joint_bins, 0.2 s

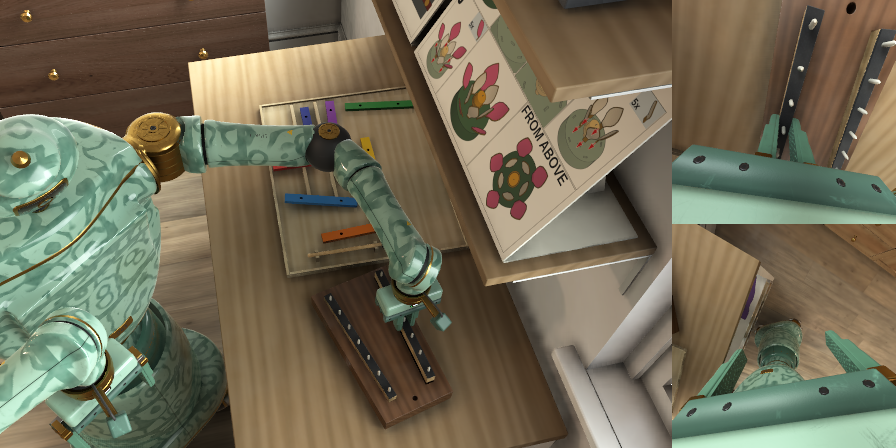R joints 134 38 -87 112 -103 125 -146, 417 -140 290, 0 0 -100, 0 -100 0, 110. L joints 100 45 -89 73 122 -107 31, 613 332 63, 0 -1 -100, -52 -86 1, 15. Torso joints 218. Base. Camera 867 -207 1206, -35 46 -82, 79 61 0

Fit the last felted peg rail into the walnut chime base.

128 128 128 128 128 128 128 255 125 128 128 128 125 131 127 0 128 128 128 128
